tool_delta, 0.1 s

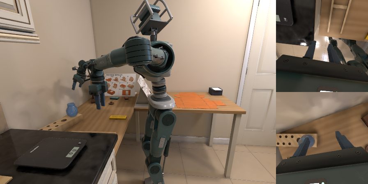R -531 273 1164, -43 90 10, 23 0 97, 81. L -204 266 692, 1 100 0, 24 0 97, 37. Base. Camera 536, -1 28 96, 100 3 0

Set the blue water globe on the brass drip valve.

R486445516502502495500 L500500499
